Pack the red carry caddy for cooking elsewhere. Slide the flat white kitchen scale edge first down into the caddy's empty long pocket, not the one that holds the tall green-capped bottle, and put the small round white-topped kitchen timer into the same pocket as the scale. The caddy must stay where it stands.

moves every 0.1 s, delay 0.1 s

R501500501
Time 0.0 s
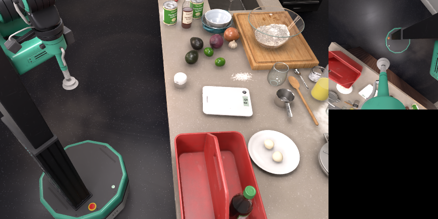C551 R436641388500600499425501566040e390535441

R501502501
R501506501e500507500
R501513501e500514500
R501519501e500519500
R501523500e501521499
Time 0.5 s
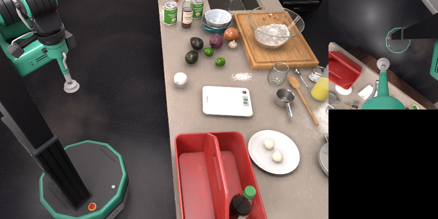C551 R436644388500600500425500566040e390538441

R501525500e501522498
R501524501e501521499
R500522501e500520500
R500520501e500520500
R501518501e499520501
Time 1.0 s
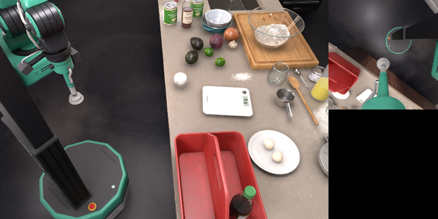C551 R436658388500600500425501566040e390549440

R501518501e499520501
R501519501e500520501
R501520501e500520500
R501520500e500520500
R500519500e500520500
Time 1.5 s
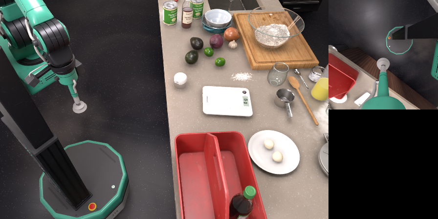C551 R436669388500600500425501566040e390560440

R500519501e500520500
R501518501e499520501
R501514501e498520502
R501507500e498513502
R501502500
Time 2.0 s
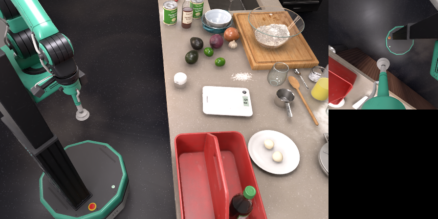C551 R436678388500600500425501566040e390571441

hold
hold
hold
hold
R509502505500502500500
R519504509501503500500
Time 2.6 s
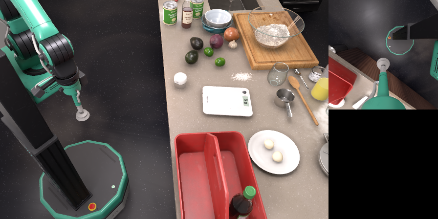C551 R436678388500600500425501566040e390572441

R532506513501505499500
R542508517502508499500
R547509520502509499500
R549510521502509498500
R549510522501509497500
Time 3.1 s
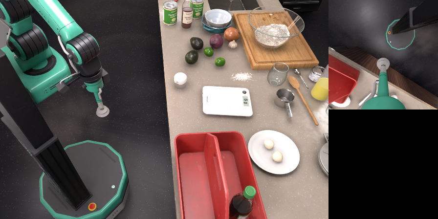C551 R454682396501600502433499574040e398574437

R549510523501510498500
R548509524502510498500
R548510524502509497500
R548510524501509497500
R548510524501510497500
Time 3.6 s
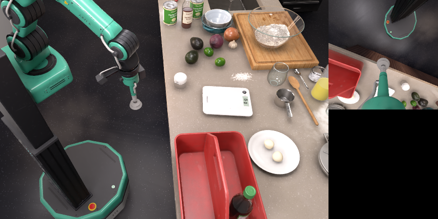C551 R480687409504600504447499585040e414580435

R547511524501510497500
R547511525501510497500
R547511525501510496500
R546512525501509496500
R545513526501509496500
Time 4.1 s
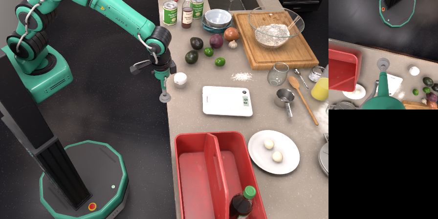C551 R507694422509600504464499593040e431590437

R545514526501510496500
R544516525501510496500
R542519525501510496500
R540524525501510495500
R538529523501510495500
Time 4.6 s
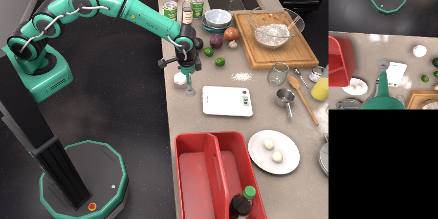C551 R531702437515599504482499598040e447607442

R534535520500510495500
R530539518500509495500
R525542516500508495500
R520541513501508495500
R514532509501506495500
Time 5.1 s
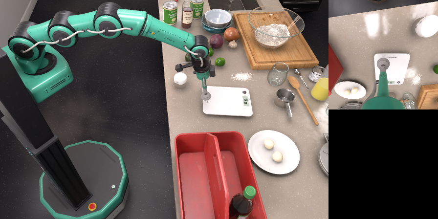C551 R548720447521598501498499600040e458631448

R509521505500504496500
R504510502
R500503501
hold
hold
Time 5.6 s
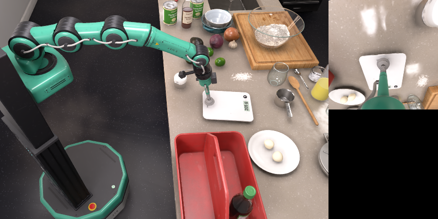C551 R554733451526596500506499600040e460641450

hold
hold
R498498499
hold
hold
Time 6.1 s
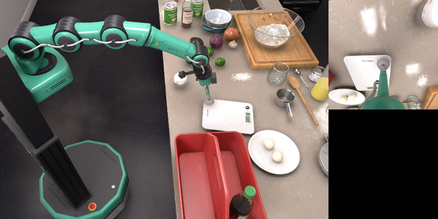C551 R554733451526596500506498600040e460641450

hold
R497498492500501500500
R496497482500503500500
R495496474500504499500
R495498470501505499460
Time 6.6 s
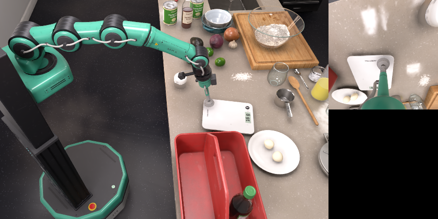C551 R554732449526596499507499600040e460639448

R498504477
R501511487500502500500
R502514495
R502512499
R501507500
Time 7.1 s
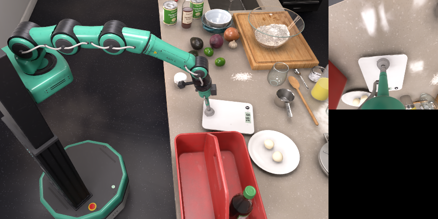C551 R553735438527596499513497599000e460643444

R498502500
R498496500
R503489500
R504480500
R499475501
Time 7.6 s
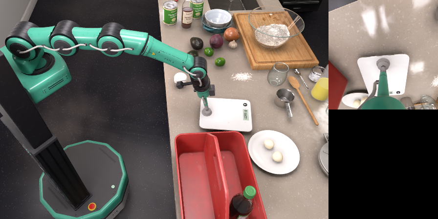C551 R551735437526597499513498599000e460644444

R498475501
R499481500
R501492500
R503498500500500498500
hold
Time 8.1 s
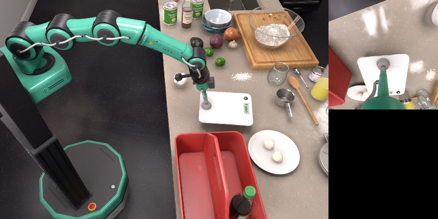C551 R549725438526597499513498599000e459633444

R504499500499500497500
R503499500
R503499500
R504498499500501498500
R504490499502503497500
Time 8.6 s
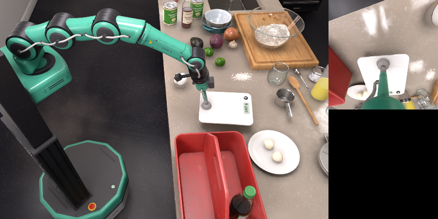C551 R549726438527596498513498599000e458632444

R504480498504506497500
R504466496506510496500
R504457495508513495500
R504451493509514494500
R501452491509515495500
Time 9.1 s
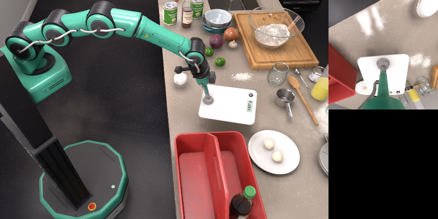C551 R550712436531595503527488595000e455622442

R500454489510516495500
R500456488510516495500
R499459487509515495500
R499461486509515495500
R498463484510515496500
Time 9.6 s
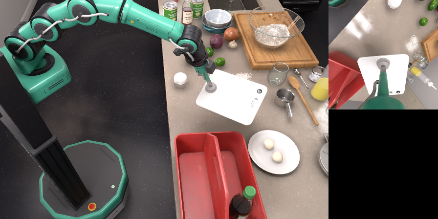C551 R548687430540591511552468579000e447608437

R498466482510516496500
R497469481509516496500
R497472481509515496500
R497475479510515496500
R497478478510515497500
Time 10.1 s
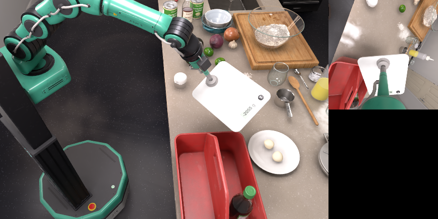C551 R545669420549586516569450552000e439599432

R497481477510515497500
R497484477510515497500
R497486477510515497500
R498487477510515497500
R499490476510514497500
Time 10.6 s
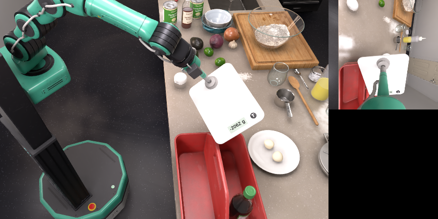C551 R542660408558579520577439518000e433595427

R499492476510514498500
R499494476510514498500
R500495476511514497500
R500496476512514497500
R500497476511514498500
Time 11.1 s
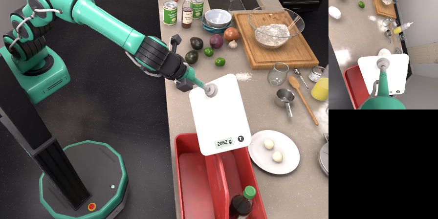C551 R540656395566572521575436483000e430595421

R501498476511514498500
R501499476512514498500
R501500476512513498500
R501499475512513497500
R501499475512513497500
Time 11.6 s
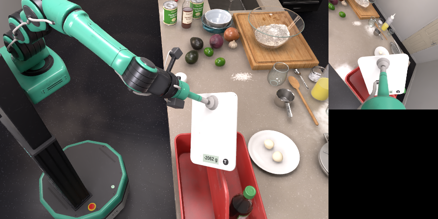C551 R539655382574563521564442449000e429598415

R500500475513513498500
R500501476513513498500
R501501476513513497500
R501501475513513497500
R501501475513512498500
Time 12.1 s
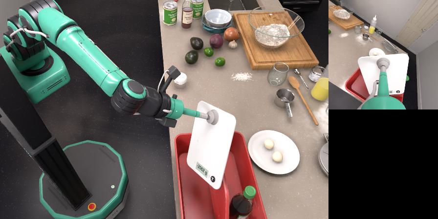C551 R539656368583553518545456422000e428602408

R500501475513512498500
R500502475514512497500
R500502474514512497500
R501502475514511497500
R501501475514511497500
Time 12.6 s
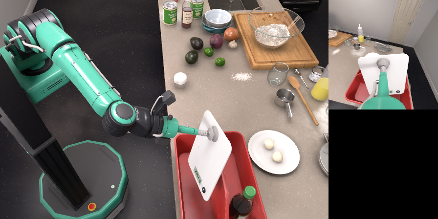C551 R538656356588545513526476406000e427607402

R500501478513510497500
R500502482510508498500
R501501488507505499500
R501500494504503500500
R501499497501501501500
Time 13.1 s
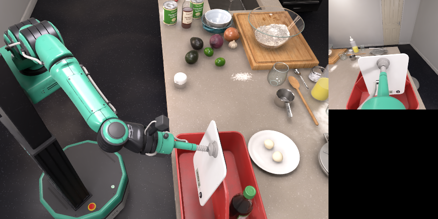C551 R537657345593536507508500400000e426612398

R502499499
hold
hold
hold
R503501500
R504501500
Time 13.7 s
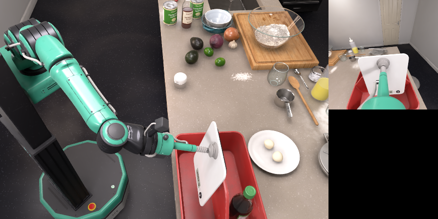C551 R537657344593536507507501400000e426612397

R505501500
hold
R502500499501500501500
hold
hold
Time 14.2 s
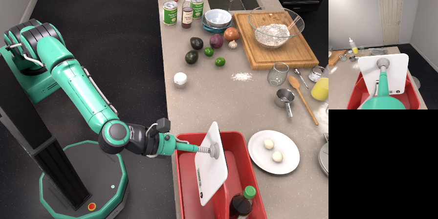C551 R538658344593536507507502400000e427613397

R502509500
R503520500
R504534500
R505541499
R504547500
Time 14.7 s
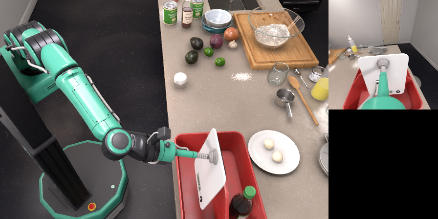C551 R539668344593536507507502400000e428617396

R503546500
R503539500
R502533500
R503521500
R503514500
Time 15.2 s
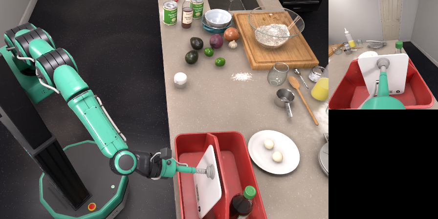C551 R540690344593536507507502400000e431630393

R505509500
R505508500
R503505500
R502503500500500501530
hold
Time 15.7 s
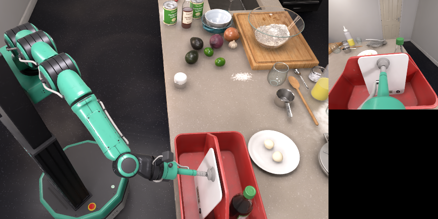C551 R541694344593536507507501400000e432634392

hold
hold
hold
R495498500
hold
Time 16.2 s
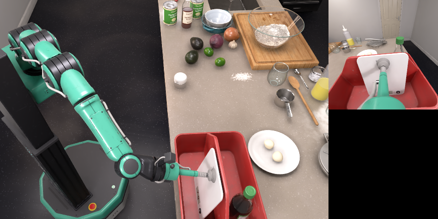C551 R542695344593537507507502400040e432632392

hold
hold
R500500502
hold
R499499502
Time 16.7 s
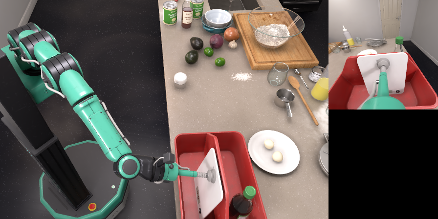C551 R541695344593537507507502400040e431633392

R498498503
R498498504
hold
hold
R499499501
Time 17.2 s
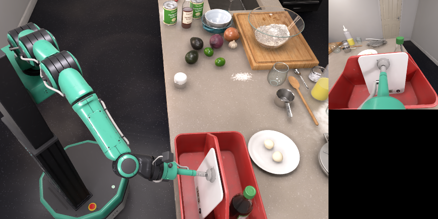C551 R541694344593537507507502400040e431631392

R492496501
R485493501
R480491502
R480492506500498502500
R489495517499496505500
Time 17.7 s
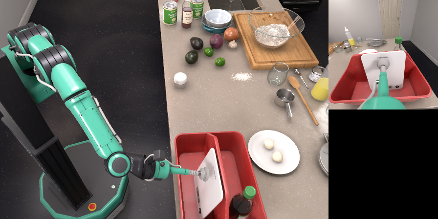C551 R534692344593537507507502400040e428626392

R497499529499495509500
R502501542498493513500
R503501550497491515500
R502501554498491515500
R501502555498492514500
